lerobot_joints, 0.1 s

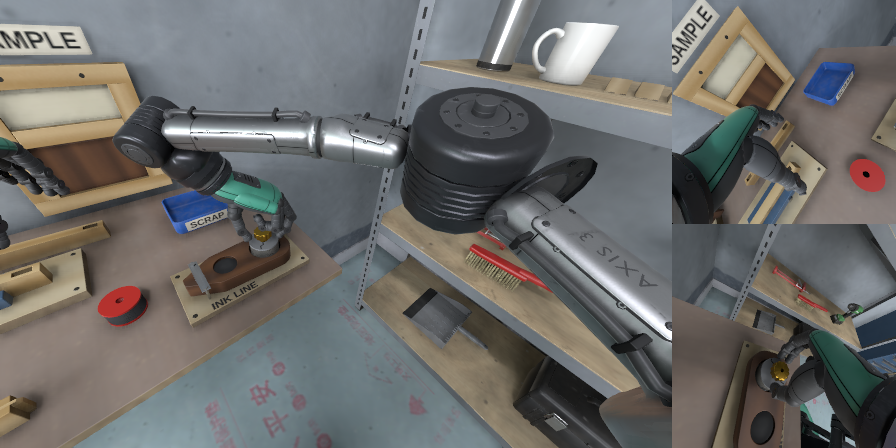R joints 118 -2 -102 65 84 -114 142, 571 2 78, -1 0 -100, 17 -99 0, 40, tips 15 19 124, 24 74 126, 6 75 125, -10 40 66, -21 39 59. L joints 99 71 -65 110 72 -78 37, 574 300 158, 0 0 -100, -100 2 0, 96, tips 15 12 123, 21 -106 124, 4 -106 125, -13 -107 122, -28 -104 102. Torso joints 130. Base. Camera 214 -24 391, 73 -23 -64, -24 -97 7
{"right_j1.pos": 117.6, "right_j2.pos": -1.9, "right_j3.pos": -102.0, "right_j4.pos": 65.2, "right_j5.pos": 83.9, "right_j6.pos": -113.9, "right_j7.pos": 141.6, "right_grip.pos": 42, "right_thumb_x.pos": 15.3, "right_thumb_y.pos": 19.2, "right_thumb_z.pos": 123.9, "right_index_x.pos": 24.1, "right_index_y.pos": 73.9, "right_index_z.pos": 125.6, "right_middle_x.pos": 6.3, "right_middle_y.pos": 74.6, "right_middle_z.pos": 125.0, "right_ring_x.pos": -9.7, "right_ring_y.pos": 40.4, "right_ring_z.pos": 66.1, "right_little_x.pos": -21.5, "right_little_y.pos": 39.4, "right_little_z.pos": 59.3, "left_j1.pos": 99.2, "left_j2.pos": 71.2, "left_j3.pos": -64.7, "left_j4.pos": 110.1, "left_j5.pos": 72.0, "left_j6.pos": -78.4, "left_j7.pos": 36.7, "left_grip.pos": 100, "left_thumb_x.pos": 15.1, "left_thumb_y.pos": 12.0, "left_thumb_z.pos": 123.1, "left_index_x.pos": 21.1, "left_index_y.pos": -105.7, "left_index_z.pos": 124.2, "left_middle_x.pos": 4.0, "left_middle_y.pos": -106.2, "left_middle_z.pos": 125.3, "left_ring_x.pos": -12.5, "left_ring_y.pos": -106.9, "left_ring_z.pos": 121.5, "left_little_x.pos": -28.1, "left_little_y.pos": -104.4, "left_little_z.pos": 102.2, "t1.pos": 129.8, "forward.pos": 0.0, "left.pos": 0.0, "turn_left.pos": 0.0}

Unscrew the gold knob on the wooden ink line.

{"right_j1.pos": 118.0, "right_j2.pos": -1.3, "right_j3.pos": -102.6, "right_j4.pos": 66.8, "right_j5.pos": 83.6, "right_j6.pos": -112.7, "right_j7.pos": 140.2, "right_grip.pos": 24, "right_thumb_x.pos": 15.3, "right_thumb_y.pos": 28.3, "right_thumb_z.pos": 124.5, "right_index_x.pos": 24.1, "right_index_y.pos": 62.6, "right_index_z.pos": 125.6, "right_middle_x.pos": 6.3, "right_middle_y.pos": 64.5, "right_middle_z.pos": 125.6, "right_ring_x.pos": -9.7, "right_ring_y.pos": 40.4, "right_ring_z.pos": 65.8, "right_little_x.pos": -21.4, "right_little_y.pos": 39.5, "right_little_z.pos": 59.1, "left_j1.pos": 99.1, "left_j2.pos": 71.2, "left_j3.pos": -64.8, "left_j4.pos": 110.1, "left_j5.pos": 72.0, "left_j6.pos": -78.4, "left_j7.pos": 36.7, "left_grip.pos": 100, "left_thumb_x.pos": 15.1, "left_thumb_y.pos": 12.0, "left_thumb_z.pos": 123.1, "left_index_x.pos": 21.1, "left_index_y.pos": -105.7, "left_index_z.pos": 124.2, "left_middle_x.pos": 4.0, "left_middle_y.pos": -106.2, "left_middle_z.pos": 125.3, "left_ring_x.pos": -12.5, "left_ring_y.pos": -106.9, "left_ring_z.pos": 121.5, "left_little_x.pos": -28.1, "left_little_y.pos": -104.4, "left_little_z.pos": 102.2, "t1.pos": 130.3, "forward.pos": 0.0, "left.pos": -0.1, "turn_left.pos": 0.0}
